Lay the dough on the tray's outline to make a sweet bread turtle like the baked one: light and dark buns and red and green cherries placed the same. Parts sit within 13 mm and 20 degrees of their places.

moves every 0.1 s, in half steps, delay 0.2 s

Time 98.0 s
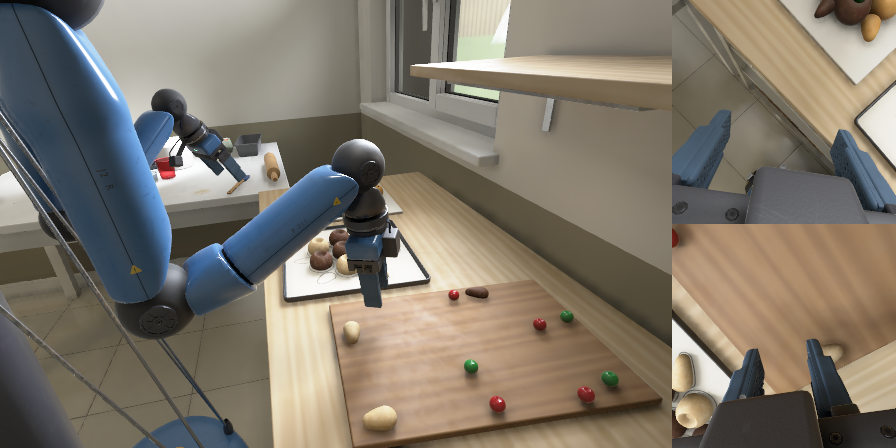C525 R514599379511599505472508404042e440573347 L426577494535585539575500434094e362573422

R489508395490470501500
R487510397488470503500
R487512397490470505500
R490514403492472505500
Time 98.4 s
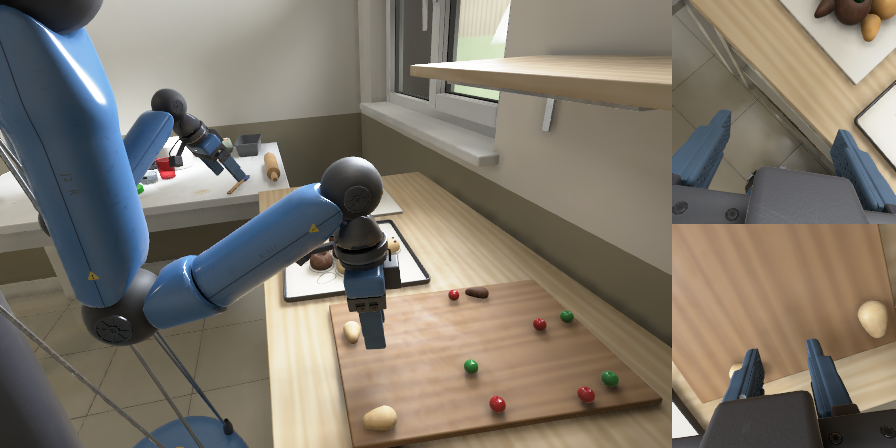C525 R512600356511599503495503400042e432573346 L426577494535585539575500434094e362573422

R492512426494478504500
R494508452496486504500
R498504476496494502500
R499502494498498500500
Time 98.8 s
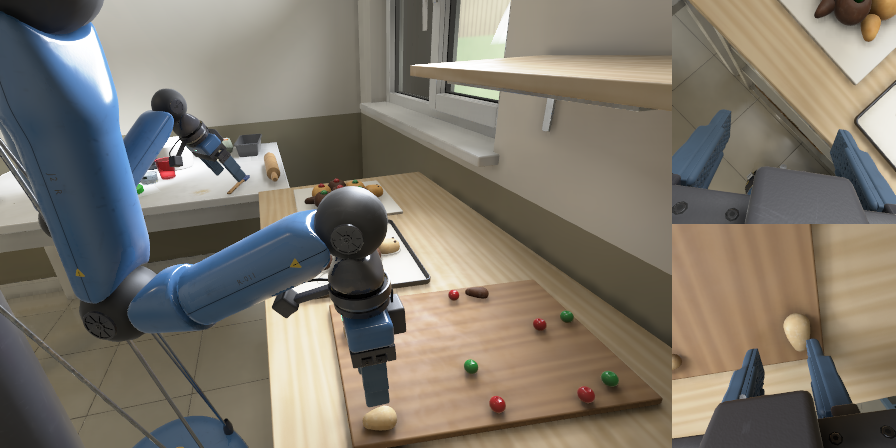C525 R509603335507600500517499401042e431573348 L426577494535585539575500434094e362573422

R500500500
hold
R502504500
R500522500501500506500
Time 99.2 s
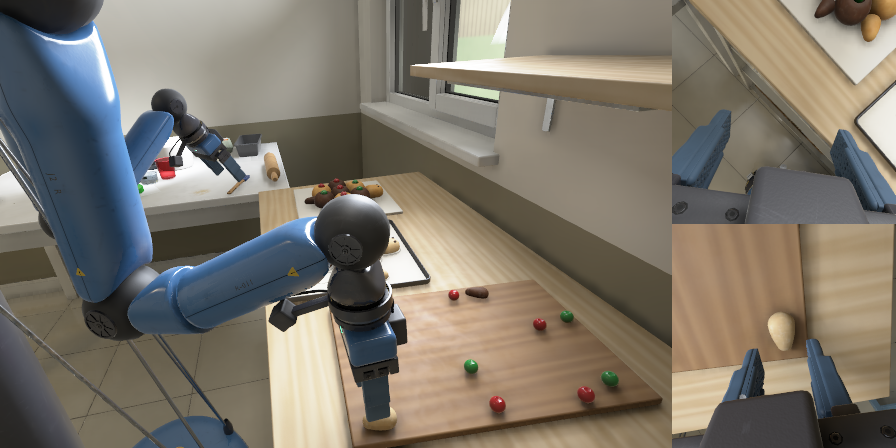C525 R509603333507600499519498402042e431573348 L426577494535585539575500434094e362573422

R500542500501500512500
R500544500501502510500
R500538500501502506490
R500526500
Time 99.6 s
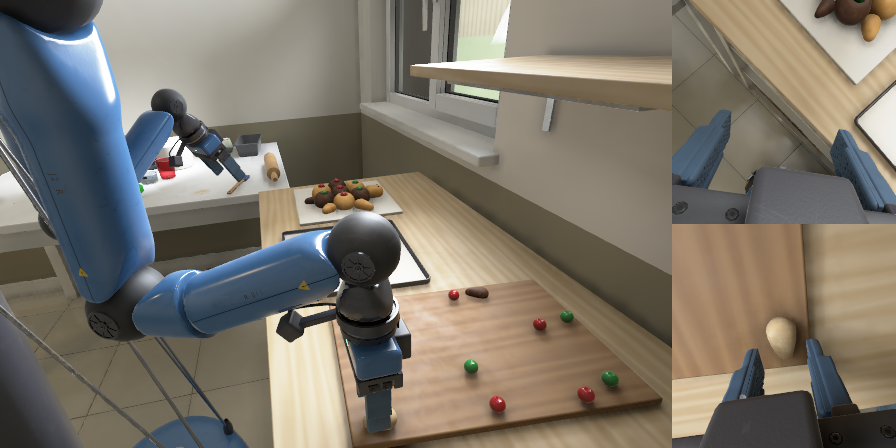C525 R509610333501600500518500402042e433573348 L426577494535585539575500434094e362573422

R498512500
R498504500
hold
hold
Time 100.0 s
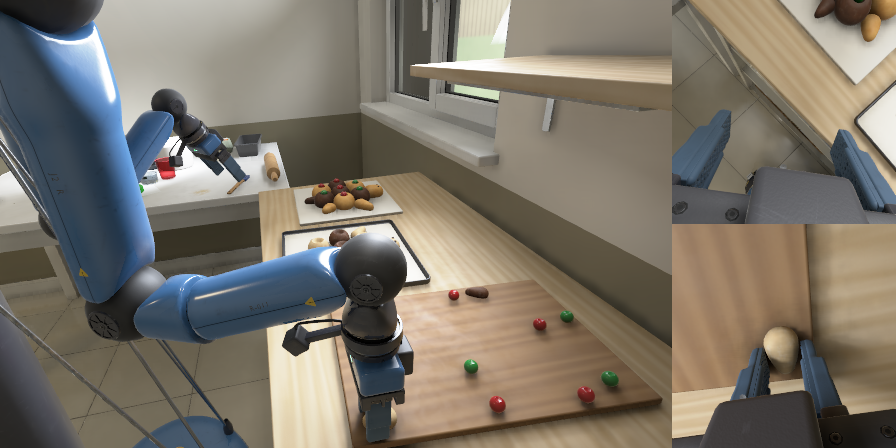C525 R509614333500600500518500402032e432573348 L426577494535585539575500434094e362573422

hold
hold
R500500500500500500497
hold
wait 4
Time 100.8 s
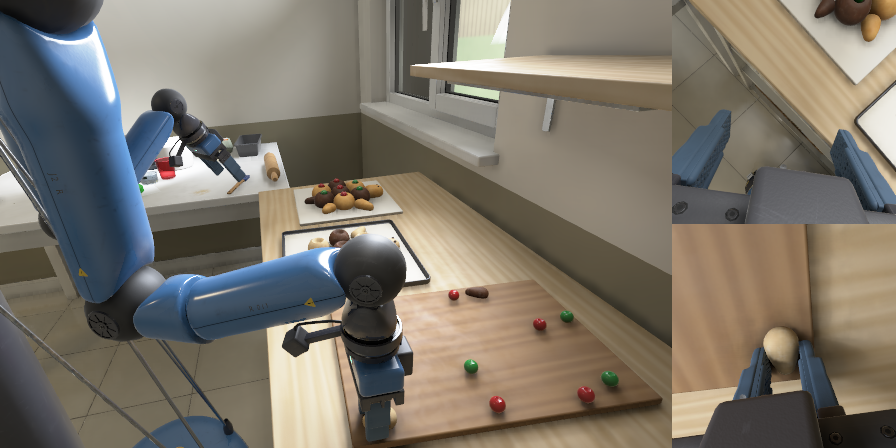C525 R509614333500600500518500402029e432573348 L426577494535585539575500434094e362573422

hold
hold
R500498500502498498497
hold
R500500500500500500500
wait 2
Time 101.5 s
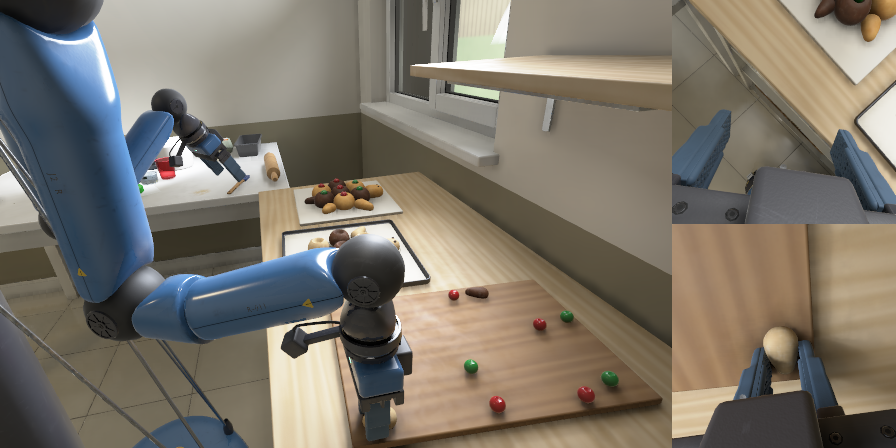C525 R509614333500600501519500402028e432573348 L426577494535585539575500434094e362573422

hold
hold
R500484498499500494500
R500466500497500490500
R500448502497502490500
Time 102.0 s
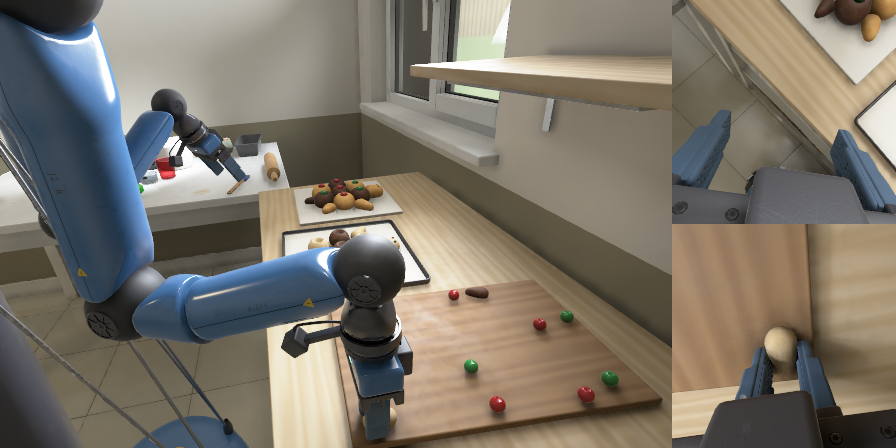C525 R509614333501600500519500402026e432573348 L426577494535585539575500434094e362573422

R499440510499502490500
R497448532501504490500
R493464557501508492500
R489482579504514496500
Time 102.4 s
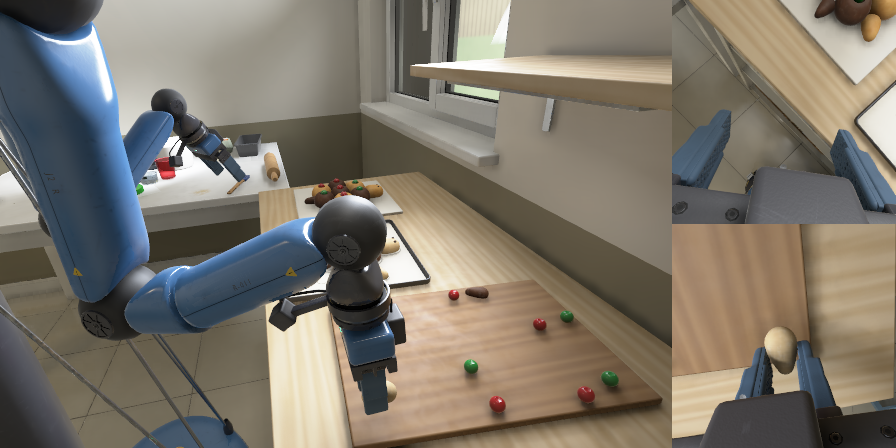C525 R509602335509600499517497402026e430573348 L426577494535585539575500434094e362573422

R486494596508516499500
R484500602508516499500
R484500602508516501500
R484500602508516501500
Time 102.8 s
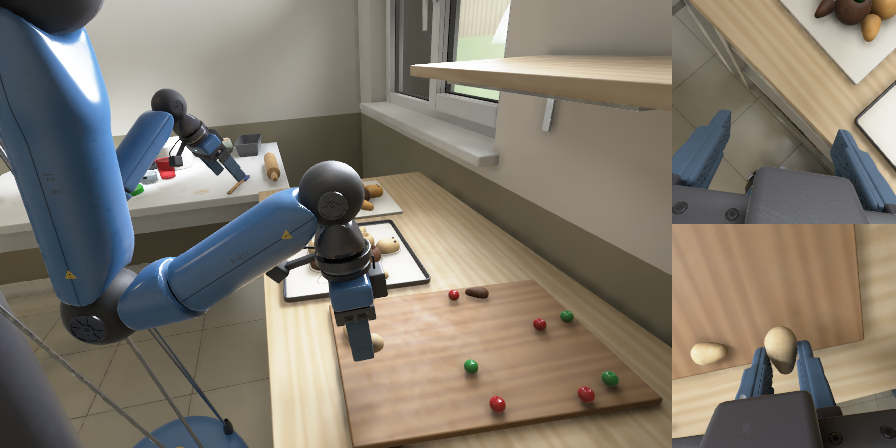C525 R506599353512599501507500400026e426572346 L426577494535585539575500434094e362573422

R486500601508516501500
R484500602508516503500
R482500602508516503500
R483500604508516503500
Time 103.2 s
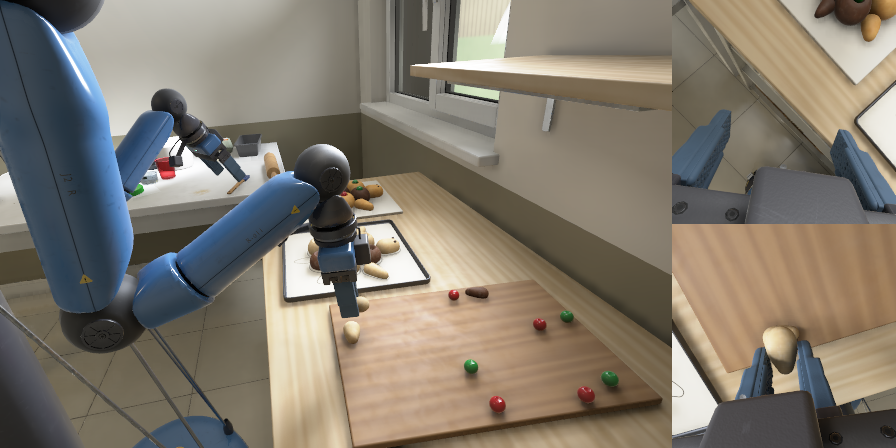C525 R503599375512599504495505400026e428572343 L426577494535585539575500434094e362573422

R482500602508516503500
R482500602508516503500
R480500602506516503500
R480500600504516506500
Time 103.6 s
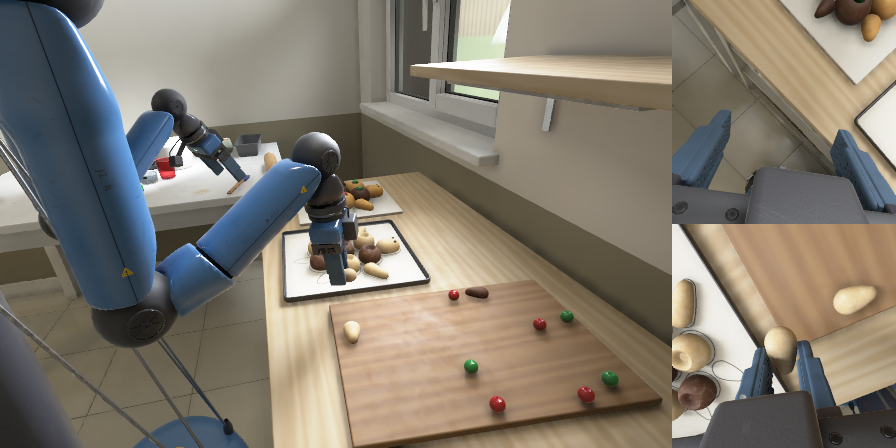C525 R498599398510599508482509402026e436573345 L426577494535585539575500434094e362573422

R480500600504516506500
R478500602502516506500
R478500602501516506500
R476500600499518508500
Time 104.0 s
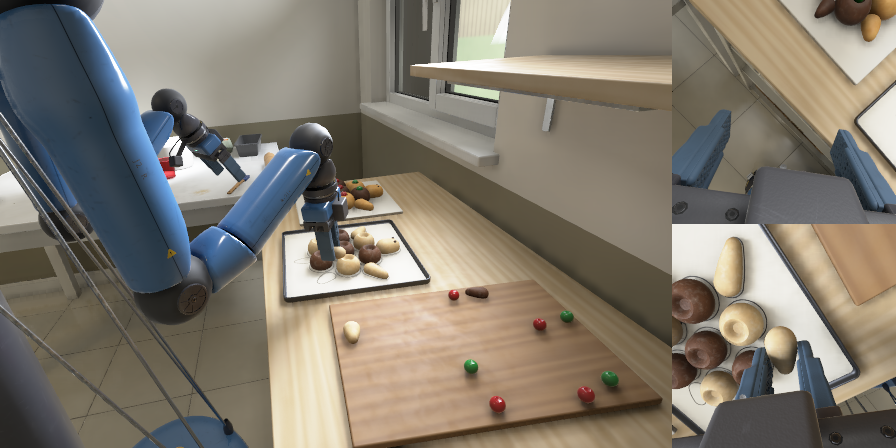C525 R493599423507599509469511406026e446572358 L426577494535585539575500434094e362573422

R476500600497518508500
R476504600495516506500
R476508598494516504500
R476510596494516504500
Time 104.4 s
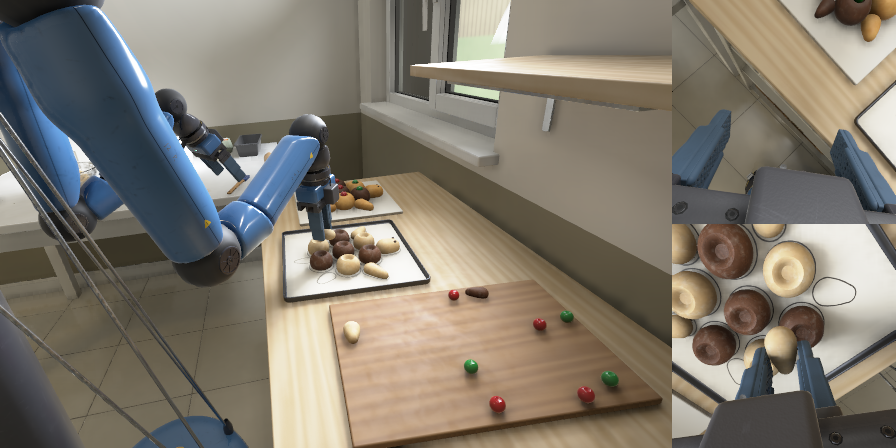C525 R488599442504600506457507410026e451569370 L426577494535585539575500434094e362573422

R477510590494514504500
R484508568496512502500
R490506543
R496504520502502500500
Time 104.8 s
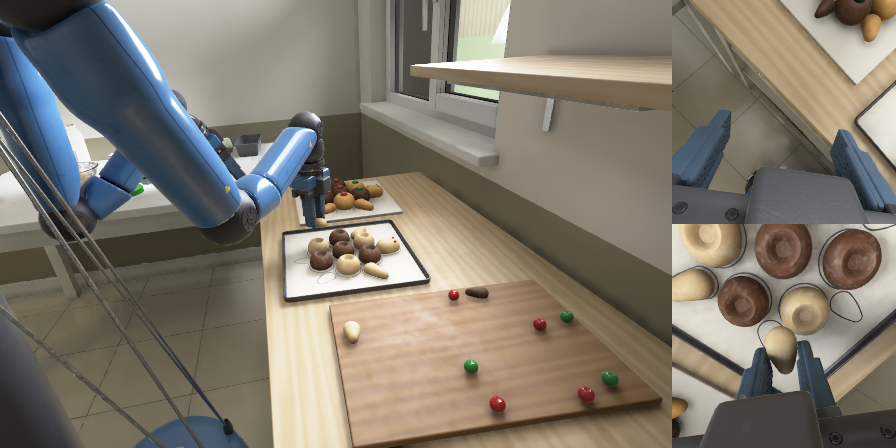C525 R483601462501600500447500415026e455561388 L426577494535585539575500434094e362573422

hold
hold
hold
hold
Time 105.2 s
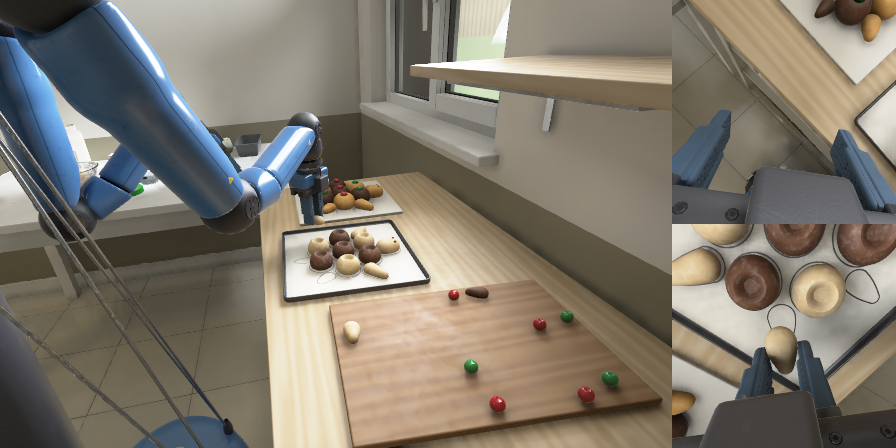C525 R482602466501600500445501416026e455559393 L426577494535585539575500434094e362573422

R500526500
R500552500500498500500
R500558500
R500548500
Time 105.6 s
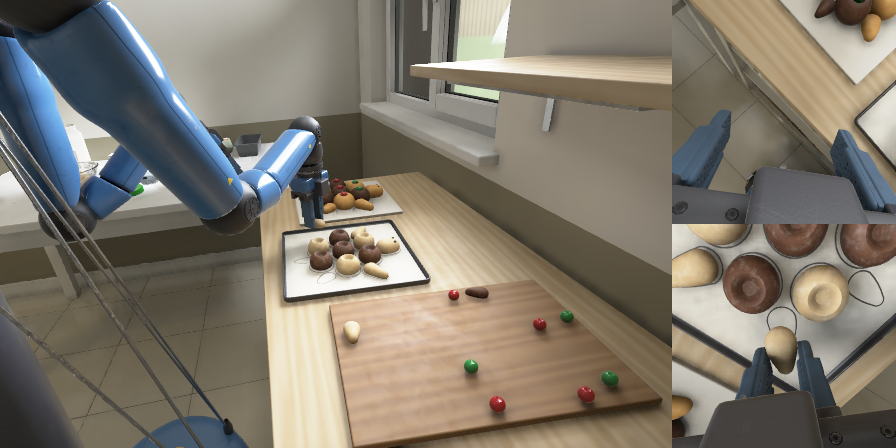C525 R482606466501600500446501416026e455559392 L426577494535585539575500434094e362573422

R500532500
R500516500500500500508
R500506500
hold
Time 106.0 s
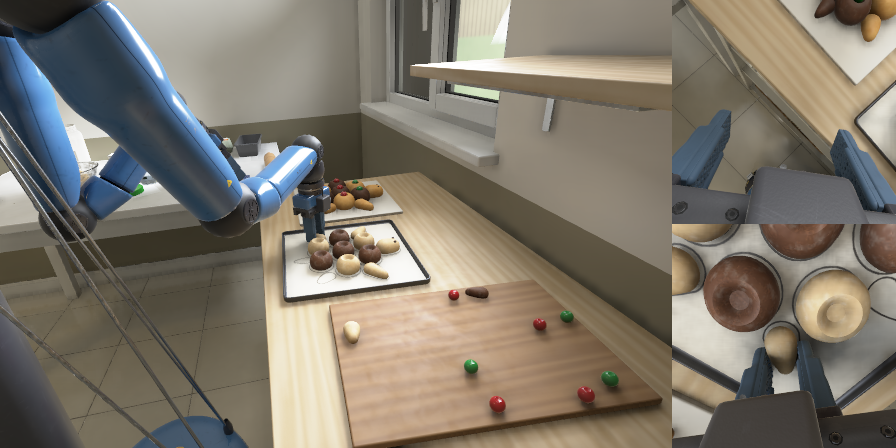C525 R482616466501600500446500416026e454560391 L426577494535585539575500434094e362573422

hold
hold
hold
hold
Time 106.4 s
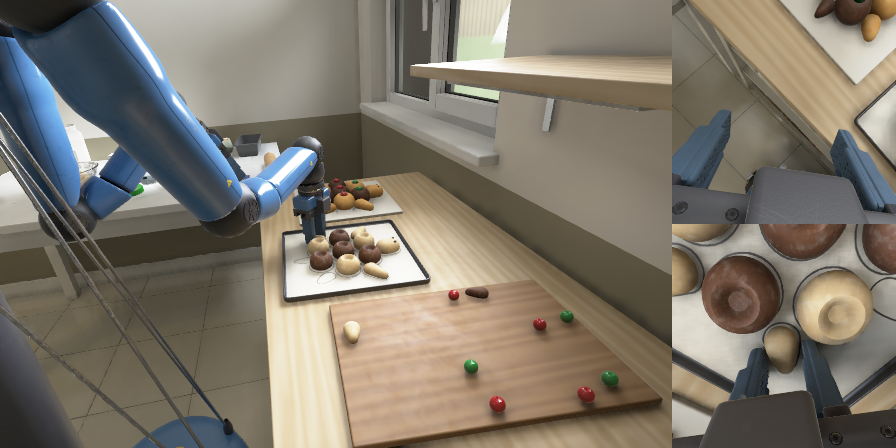C525 R482616466501600500446500416034e454560391 L426577494535585539575500434094e362573422

hold
R500484498
R500466498
R500450500
R502438496500496500507
R504442478500484500500
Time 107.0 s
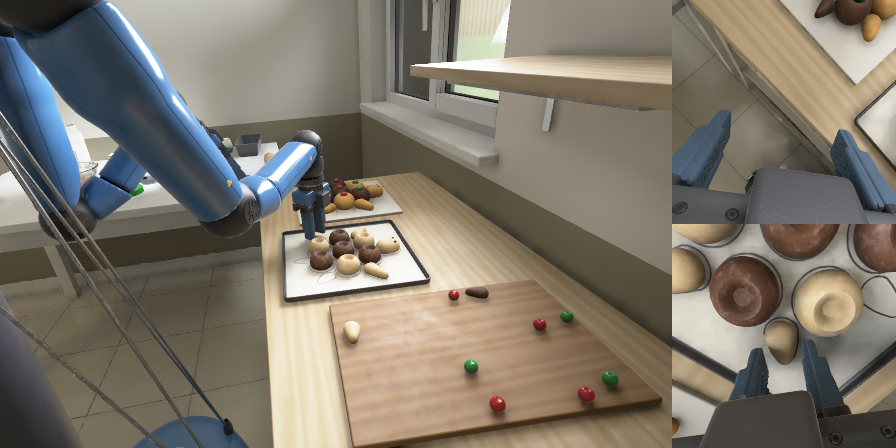C525 R482609466501600500446501416034e455559391 L426577494535585539575500434094e362573422

R510454455500470500500
R516476430502454498500
R521492412504442496500
R520500404506436496500
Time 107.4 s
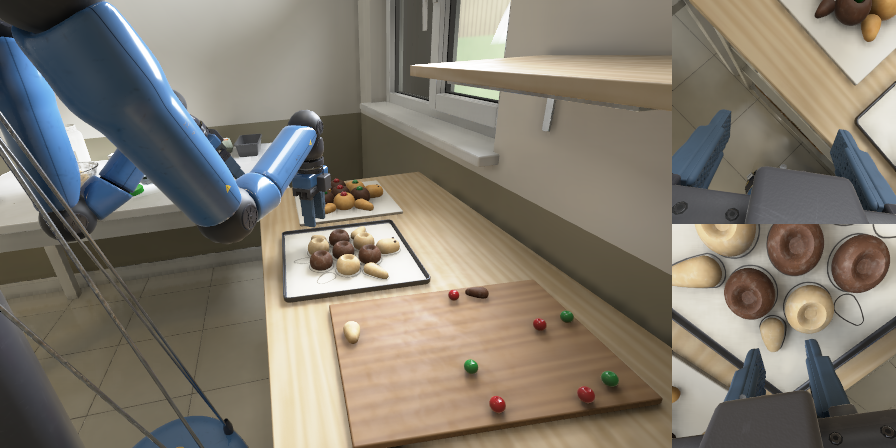C525 R484599457501600502466502406041e454563385 L426577495535585539575500434094e362573422

R522500404505436494500
R522502404503436492500
R520502404501436490500
R520500404499436490500
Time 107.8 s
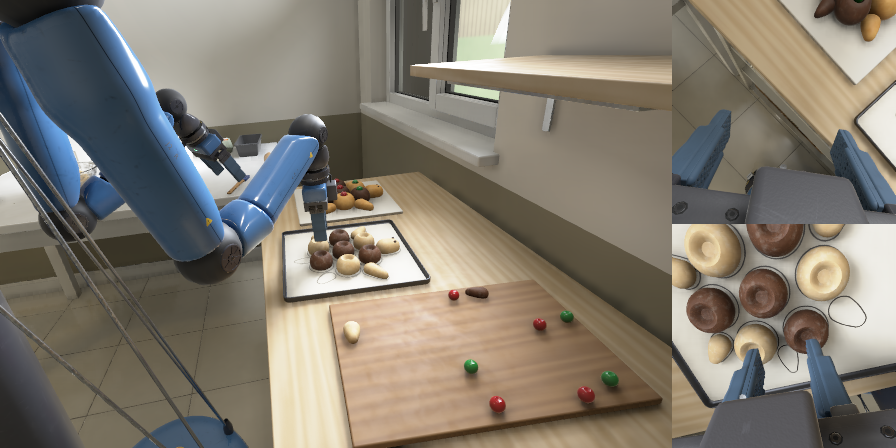C525 R489599438504600507509507401041e451569371 L426577494535585539575500434094e362573422

R522500404495436490500
R524502406495436490500
R522502406493436491500
R522502404491436491500
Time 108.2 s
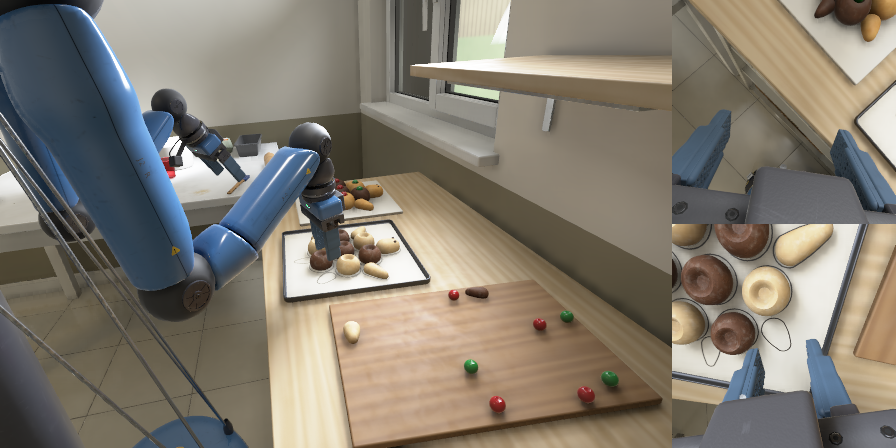C525 R493599417507599509555504417041e445572356 L426577494535585539575500434094e362573422

R522504404491436491500
R522508404489436493500
R522510404488436497500
R522512406488438499500
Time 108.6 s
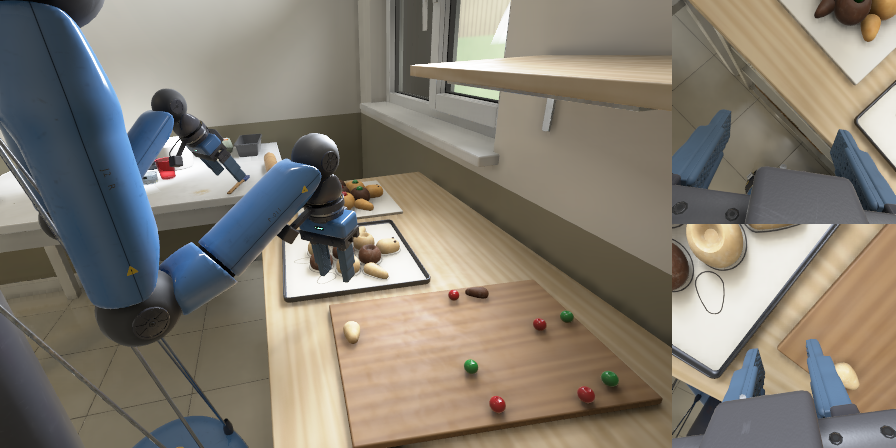C525 R498600396509599508588496453041e437573345 L426577494535585539575500434094e362573422

R521514412488442499500
R516512432490456499500
R510508457494472501500
R506504479496486500500
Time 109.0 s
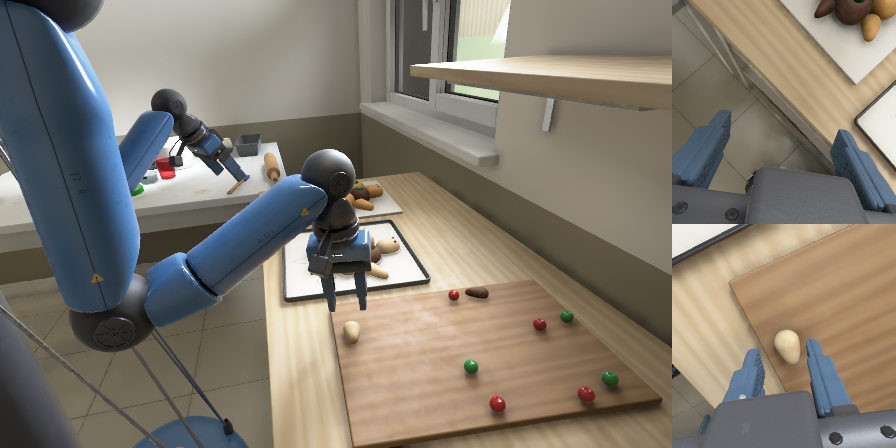C525 R502602376507600504600493496041e431573343 L426577494535585539575500434094e362573422

R503502494
hold
R500500500
R500502500
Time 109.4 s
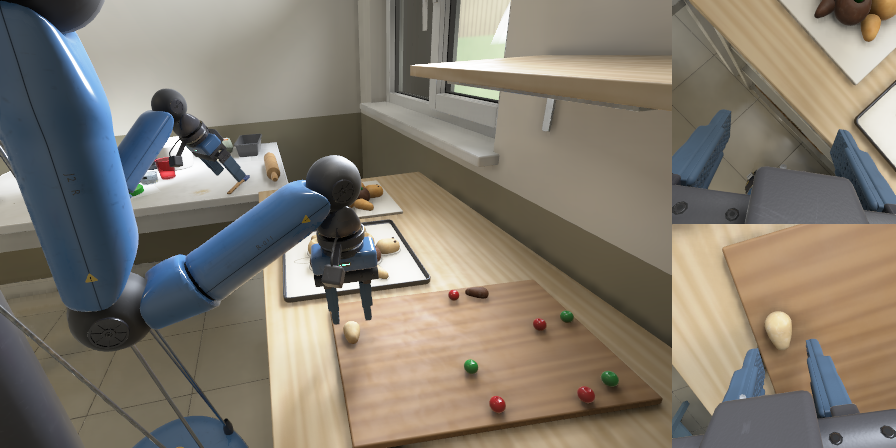C525 R503603372507600503600493506041e430572343 L426577494535585539575500434094e362573422

R500522500497500506500
R498542498495502512500
R500544500497502510500
R500538500498500504490
R500526500
